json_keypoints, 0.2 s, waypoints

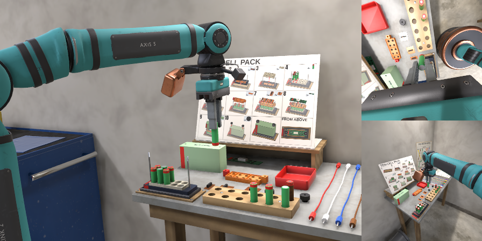R 583 73 211, 0 -1 -100, -80 -61 0, 17. Base. Camera 140 -806 412, 36 91 -19, 92 -38 -7
{"arm": {"points": [582.4, 73.6, 331.2, 597.5, 84.0, 211.2, 568.2, 61.7, 211.2]}, "base": [0.0, 0.0, 0.000]}

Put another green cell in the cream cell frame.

{"arm": {"points": [509.3, 158.5, 315.1, 521.4, 167.7, 195.1, 497.4, 149.4, 195.1]}, "base": [0.2, -0.1, 0.000]}
